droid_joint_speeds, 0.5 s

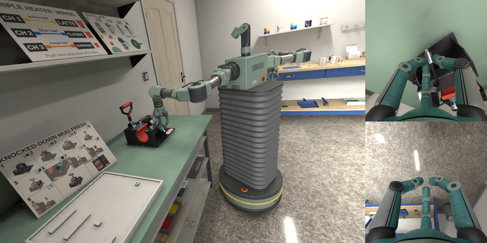R joints 92 129 -87 121 -127 116 137, 103 -586 979, 0 0 -100, 100 -6 0, 14, tips 0 -15 147, 13 8 146, -13 7 146. L joints 104 111 -103 97 -128 108 64, 214 659 933, 4 -1 -100, -37 93 -2, 6, tips 0 21 145, 5 -2 147, -5 -3 147. Torso joints 373. Base. Camera -711 1151 1372, 76 -54 -38, -62 -77 -15

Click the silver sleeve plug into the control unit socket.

[0.00, 0.00, 0.00, 0.00, 0.00, 0.00, 0.00, 0.90, 0.000, 0.000, 0.000, 0.000, 0.000, 0.000, 0.000, 0.000, 0.000, -0.59, -0.53, 0.75, -0.77, -0.78, 1.21, -1.18, 0.81, 0.000, 0.000, 0.000, 0.000, 0.000, 0.000, 0.000, 0.000, 0.000, 0.000, 0.000, 0.000, 0.000]
